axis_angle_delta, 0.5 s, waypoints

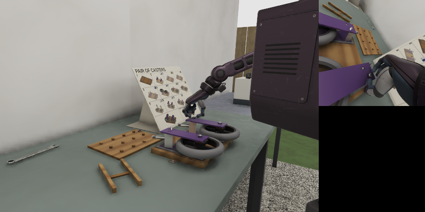R 503 -48 75, 0 -1 -100, 41 91 -1, 11, tips 15 23 90, 15 56 91, 5 37 62, -8 34 55, -18 32 50. Base. Camera -223 436 307, 89 -41 -21, -41 -91 1

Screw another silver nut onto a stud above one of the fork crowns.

position: -0.1 0.2 -0.1; rotation: 0.00 0.01 1.00 45.3; gripper: 1.1; thumb: 0.0 0.0 0.0; index: 0.0 0.0 0.0; middle: 0.0 0.0 0.0; ring: 0.0 0.0 0.0; little: 0.1 0.0 -0.1
base: 0.0 0.0 0.0
